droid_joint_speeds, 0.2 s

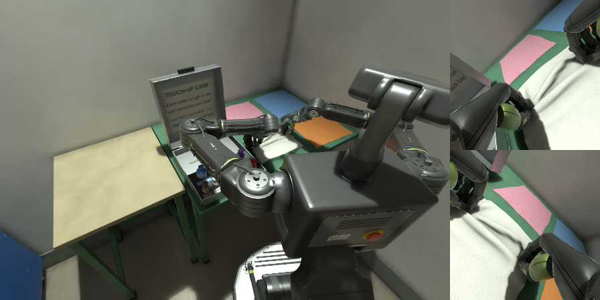R joints 79 33 -82 94 63 -60 31, 555 -59 815, -1 0 -100, 83 55 -1, 0, tips 15 46 121, 21 55 125, 4 55 124, -13 52 121, -28 54 109. L joints 87 34 -95 117 49 -92 101, 476 112 815, 0 0 -100, -95 -30 0, 0, tips 16 -48 120, 20 -57 124, 4 -60 124, -12 -56 122, -27 -58 110. Torso joints 293. Base. Camera -275 319 1497, 73 -6 -68, -9 -100 -1

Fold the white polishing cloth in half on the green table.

[0.03, 0.00, 0.02, 0.01, 0.04, -0.04, -0.01, 1.00, 0.000, 0.006, -0.003, 0.000, 0.000, 0.000, 0.000, 0.000, 0.000, 0.000, 0.000, 0.000, 0.000, -0.005, 0.000, 0.03, 0.00, 0.04, 0.01, 0.05, -0.03, -0.02, 1.00, 0.000, 0.000, 0.000, 0.000, 0.000, 0.000, 0.000, 0.000, 0.000, 0.000, 0.000, 0.000, -0.001, 0.005, 0.000, 0.000, 0.000, 0.000, 0.00]
